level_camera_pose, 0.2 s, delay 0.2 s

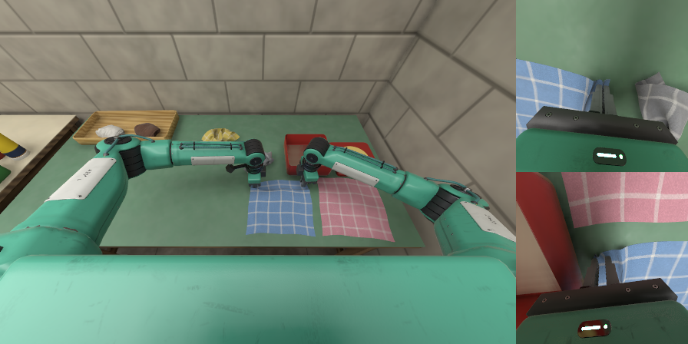R 200 647 404, -1 100 1, 3 1 -100, 13. L -15 647 395, 0 100 0, -3 0 100, 2. Base. Head 0 54. Camera 660, 0 81 58, 100 0 0
R550662351499600501503501400013 L496662349500600500497500600002 B500500500 E500500

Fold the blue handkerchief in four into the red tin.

R550661351500600501503501400046 L496662349500600500497500600000
